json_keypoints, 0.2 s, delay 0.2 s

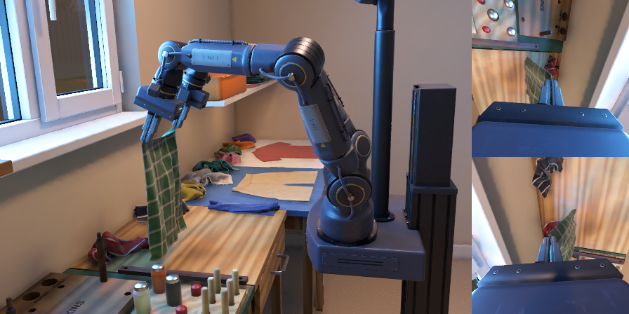R 564 54 1140, 42 0 -91, -91 0 -42, 3. L 563 273 1139, 42 1 -91, 91 1 42, 2. Base. Camera 41 1355 1353, 25 -94 -23, -97 -25 -4
{"right": {"points": [513.4, 53.3, 1248.4, 574.2, 53.7, 1144.3, 553.6, 53.7, 1134.7]}, "left": {"points": [512.6, 271.8, 1247.6, 573.3, 272.6, 1143.6, 553.3, 272.5, 1134.2]}, "base": [0.0, 0.0, 0.000]}

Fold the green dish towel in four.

{"right": {"points": [495.9, 52.7, 1235.7, 554.6, 52.7, 1130.3, 531.2, 52.7, 1120.3]}, "left": {"points": [495.7, 270.6, 1235.0, 554.8, 271.1, 1129.9, 531.8, 271.1, 1119.9]}}
